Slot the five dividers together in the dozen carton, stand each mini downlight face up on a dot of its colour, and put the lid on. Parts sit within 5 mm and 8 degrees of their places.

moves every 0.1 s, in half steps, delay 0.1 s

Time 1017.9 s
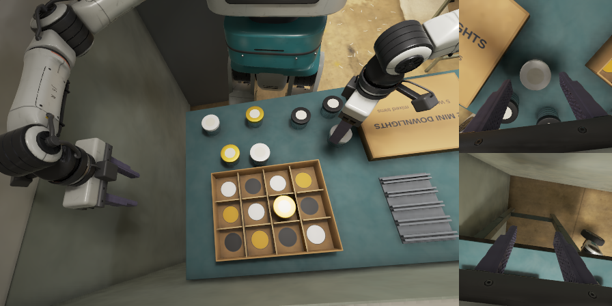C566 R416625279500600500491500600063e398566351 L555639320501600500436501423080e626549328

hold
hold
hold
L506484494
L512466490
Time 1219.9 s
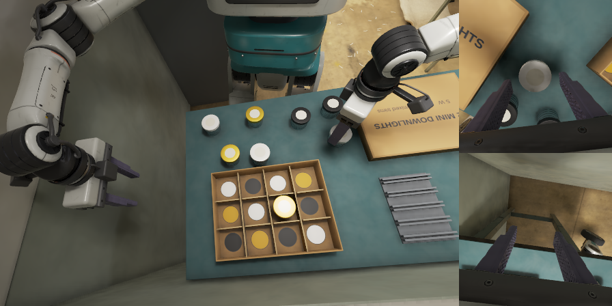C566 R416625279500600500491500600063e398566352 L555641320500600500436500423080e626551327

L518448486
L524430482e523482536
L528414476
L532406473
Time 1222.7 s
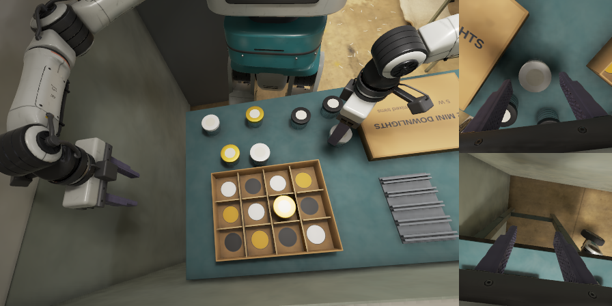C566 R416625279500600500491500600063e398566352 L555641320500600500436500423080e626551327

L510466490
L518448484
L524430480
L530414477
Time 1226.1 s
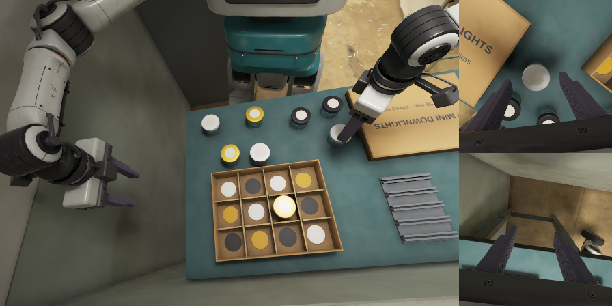C566 R416625279500600500491500600063e398566351 L558630317500600500436500423080e631550333

L530412475e517486530
L526426480
L520446484
L512464490
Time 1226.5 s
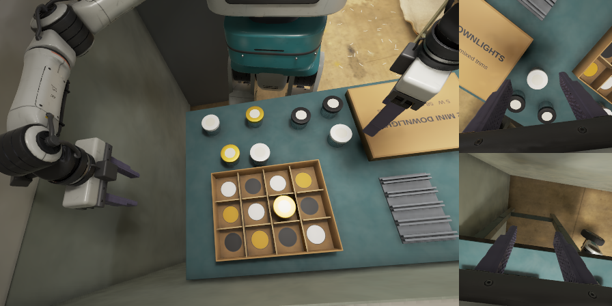C566 R416625279500600500491500600063e398566352 L565611312499600500436500423080e635547340

L506482496
hold
L500500498
hold
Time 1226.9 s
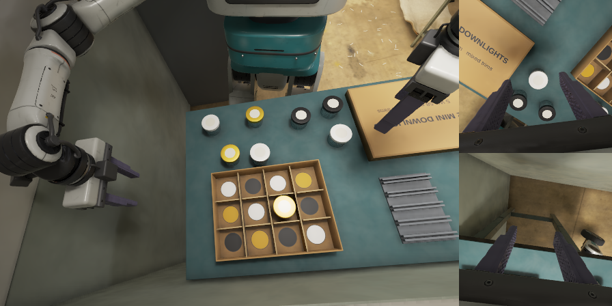C566 R416625279500600500491500600063e398566352 L567606310500600500436500423080e635546340

L498504500
L494516506
L486530512
L478552518
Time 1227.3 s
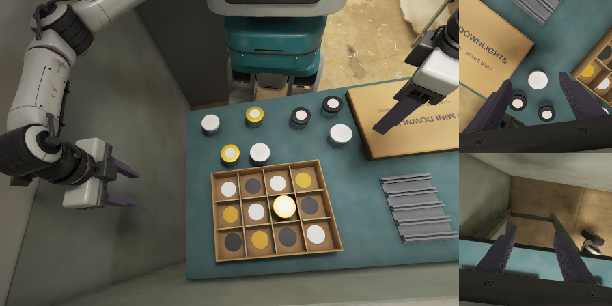C566 R416625279500600500491500600063e398566351 L566607311500600500436500423080e635546340

L470570525
L466586529e482502472
L464592529
L470586525
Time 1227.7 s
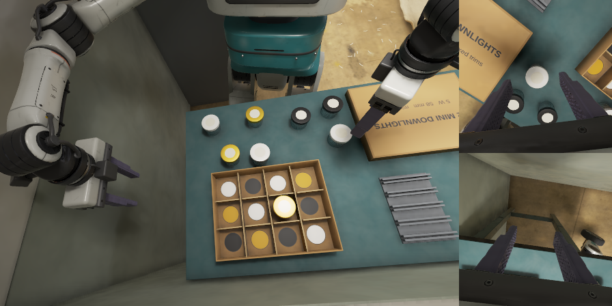C566 R416625279500600500491500600063e398566351 L560622316500600500436501423080e632547335

L480574518
L488556510
L494538504
L498520500
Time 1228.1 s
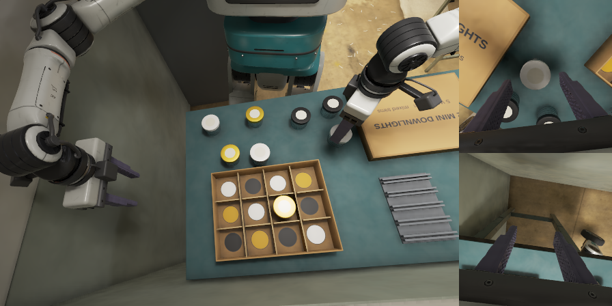C566 R416625279500600500491500600063e398566351 L555638320500600500436501423080e627550328

L500506500
hold
hold
L504484496
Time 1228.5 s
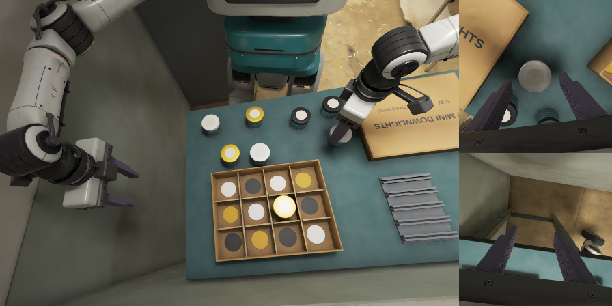C566 R416625279500600500491500600063e398566352 L555641320500600500436500423080e626552327

L510466490e512488518
L518446484e523484530
L524430480e527488536
L530414475e529488540
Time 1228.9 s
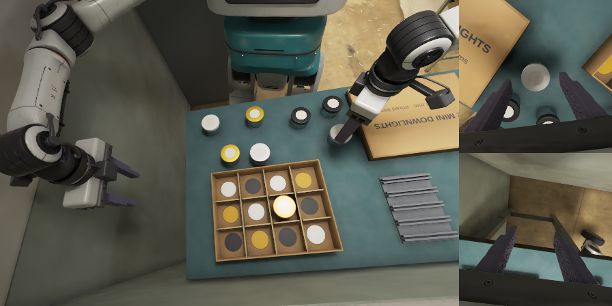C566 R416625279500600500491500600063e398566352 L558632317500600500436500423080e629550331

L532406473e523486536
L530412475e514486528
L526426480
L518444486
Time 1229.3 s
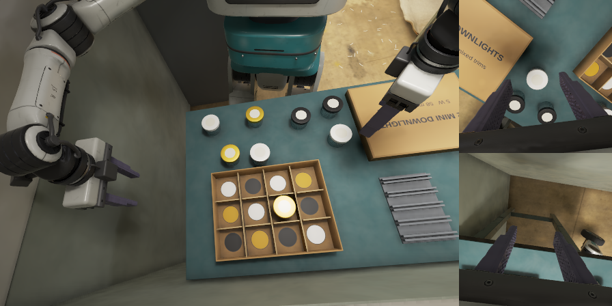C566 R416625279500600500491500600063e398566352 L564613312499600500436500423080e634547339

L512464490
L506482494
hold
hold
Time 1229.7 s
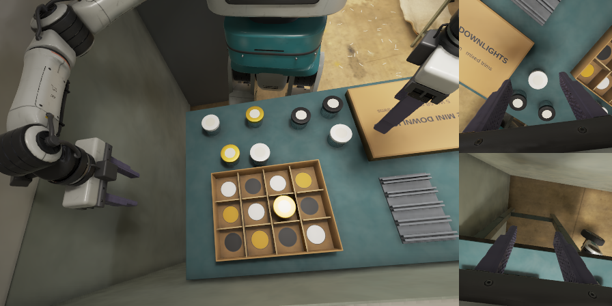C566 R416625279500600500491500600063e398566351 L566606310500600500436500423080e635546340

hold
L494516504
L486534512
L478554518
L470570525
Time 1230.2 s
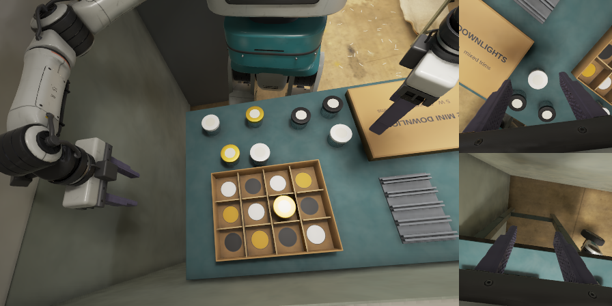C566 R416625279500600500491500600063e398566351 L565609311500600500436500423080e634546339

L466584529e482502472
L466590529
L472586524
L478574518
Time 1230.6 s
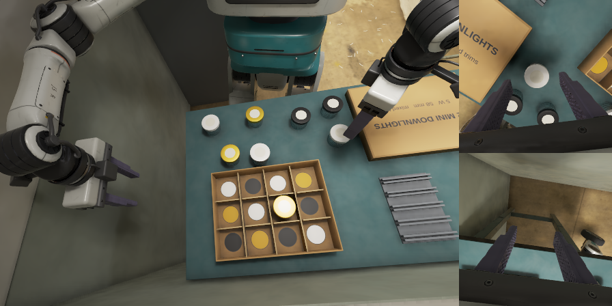C566 R416625279500600500491500600063e398566351 L558627317501600500436501423080e630547333

L486556510498500502500
L494538504
L498520502
L500506500
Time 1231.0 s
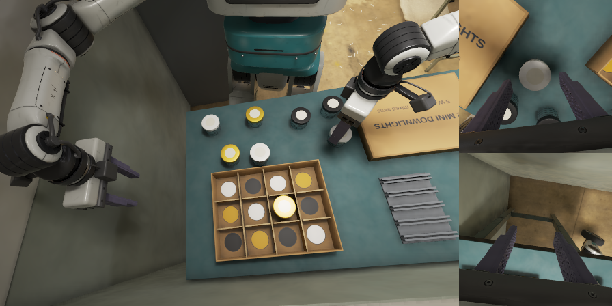C566 R416625279500600500491500600063e398566351 L555640320500600500436500423080e626551327

hold
hold
hold
L506484496
L512468490e510488518
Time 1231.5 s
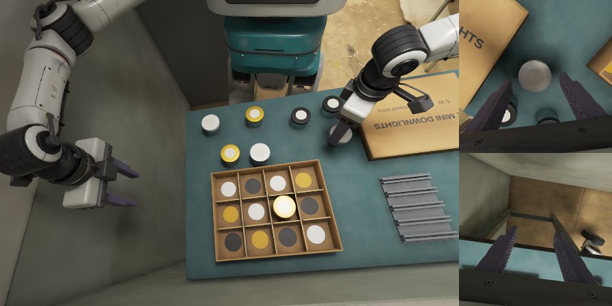C566 R416625279500600500491500600063e398566352 L555641320500600500436500423080e626551327

L518448486e518482528
L524430482
L530414475
L532406473
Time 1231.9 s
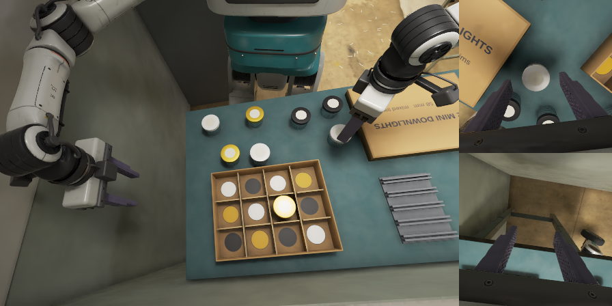C566 R416625279500600500491500600063e398566352 L559630317500600499436499423080e631549333

L530412475
L524424480
L518444486
L512464490e498486506
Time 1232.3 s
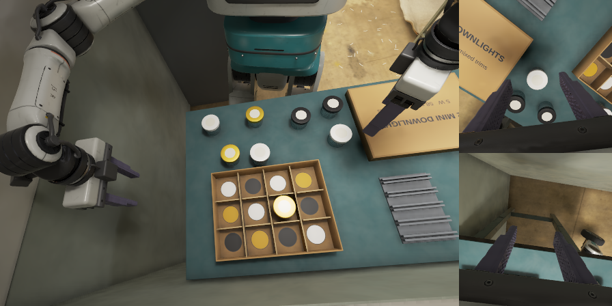C566 R416625279500600500491500600063e398566352 L565611312499600499436499423080e635547340

L506482494
hold
hold
hold
L494516506
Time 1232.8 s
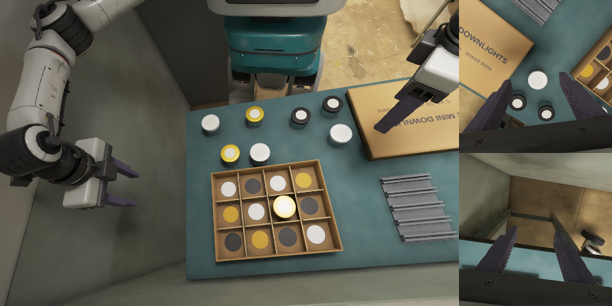C566 R416625279500600500491500600063e398566352 L566606310500600500436499423080e635546341

L488534512
L478554518
L470570523
L466584529
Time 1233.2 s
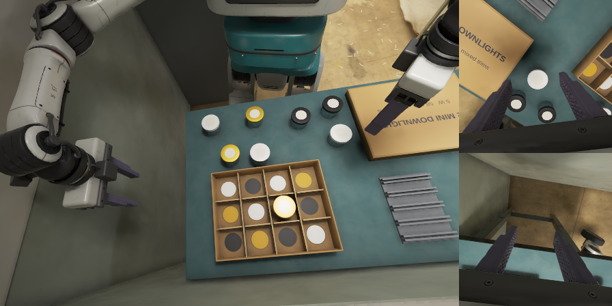C566 R416625279500600500491500600063e398566352 L564613313500600500436500423080e634547339

L467592531e471502464
L470586525
L478572516
L488556510
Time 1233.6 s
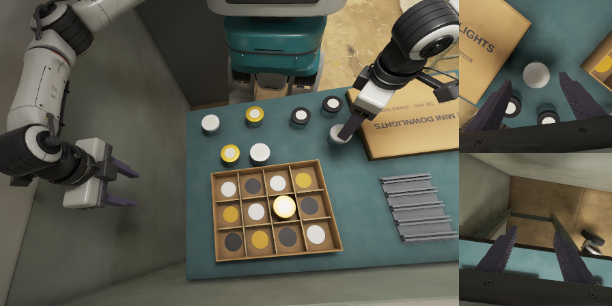C566 R416625279500600500491500600063e398566351 L557632318500600500436500423080e629547331

L496540504
L498520502500500500500
Le502508498
hold
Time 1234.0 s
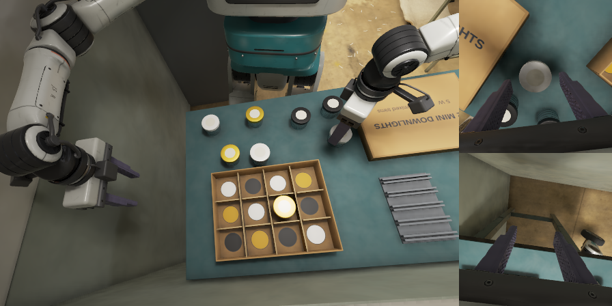C566 R416625279500600500491500600063e398566351 L555641320500600500436500423080e626550327

hold
L506484494
L512466490
L518446486
